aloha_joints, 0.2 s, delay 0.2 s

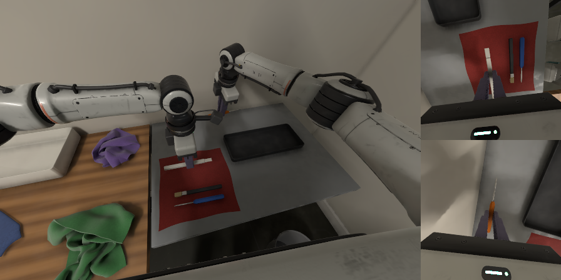R joints 81 15 -78 49 -108 80 -65, 665 -143 864, 21 4 -98, -97 -15 -21, 13. L joints 91 16 -96 98 89 -84 -4, 419 14 870, 1 0 -100, -100 -7 -1, 11. Torso joints 337. Base. Head -9 50. Camera 146 -12 1301, 64 -10 -76, -16 -99 0
[1.582, 0.277, -1.684, 1.706, 1.554, -1.458, -0.076, 0.08, 1.407, 0.259, -1.366, 0.863, -1.882, 1.395, -1.136, 0.11, 0.337, 0.000, 0.000, 0.000, -0.157, 0.871]

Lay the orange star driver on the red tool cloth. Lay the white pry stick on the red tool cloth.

[1.543, 0.232, -1.728, 1.889, 1.496, -1.425, 0.145, 0.00, 1.404, 0.256, -1.367, 0.858, -1.883, 1.391, -1.138, 0.00, 0.338, 0.000, 0.000, 0.000, -0.158, 0.871]
